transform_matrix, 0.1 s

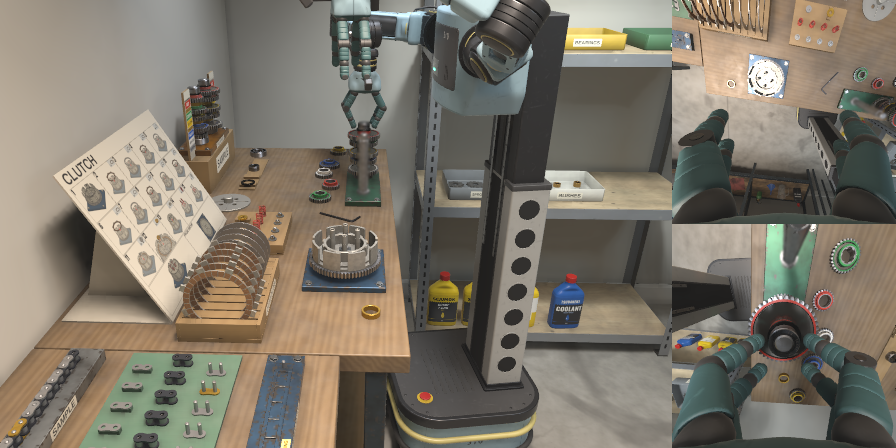R 310 -51 168, 2 0 -100, 100 -3 2, 39, tips 18 -27 131, 19 28 131, -19 28 131, -19 -27 131. L 404 381 386, 0 0 -100, 0 -100 0, 112, tips 19 66 131, 19 -66 131, -19 -66 131, -19 66 131. Base. Camera 545 1430 561, -10 -90 -42, -99 11 0
right matrix: 0.031 0.999 0.017 0.310 1.000 -0.031 -0.002 -0.051 -0.002 0.017 -1.000 0.168; gripper: 0.039; thumb: 0.018 -0.027 0.131; index: 0.019 0.028 0.131; middle: -0.019 0.028 0.131; ring: -0.019 -0.027 0.131
left matrix: 1.000 0.001 -0.002 0.404 0.001 -1.000 0.000 0.381 -0.002 0.000 -1.000 0.386; gripper: 0.112; thumb: 0.019 0.066 0.131; index: 0.019 -0.066 0.131; middle: -0.019 -0.066 0.131; ring: -0.019 0.066 0.131
base: 0.000 0.000 0.000

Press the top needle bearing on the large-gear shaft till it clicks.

right matrix: 0.031 1.000 0.005 0.311 1.000 -0.031 0.002 -0.051 0.002 0.005 -1.000 0.181; gripper: 0.026; thumb: 0.018 -0.018 0.131; index: 0.019 0.019 0.131; middle: -0.019 0.019 0.131; ring: -0.019 -0.018 0.131
